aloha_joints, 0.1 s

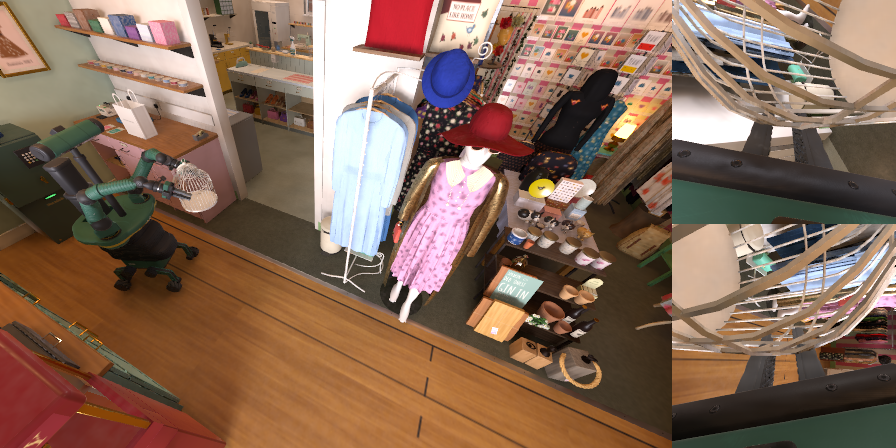R joints 37 22 60 73 143 -36 -71, 709 -137 625, 87 11 -48, 47 8 88, 22. L joints 41 40 95 76 95 -60 -41, 695 113 625, 88 -1 -48, -48 3 -88, 23. Torso joints 370. Base. Camera 1615 -1400 1675, 4 71 -70, 100 0 5
[0.719, 0.698, 1.663, 1.319, 1.651, -1.039, -0.723, 0.21, 0.647, 0.385, 1.044, 1.271, 2.496, -0.622, -1.234, 0.20, 0.370, 0.000, 0.000, 0.000]

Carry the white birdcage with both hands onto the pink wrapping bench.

[0.706, 0.694, 1.667, 1.320, 1.654, -1.031, -0.709, 0.20, 0.623, 0.375, 1.039, 1.275, 2.491, -0.617, -1.204, 0.20, 0.370, -0.002, 0.004, 0.013]
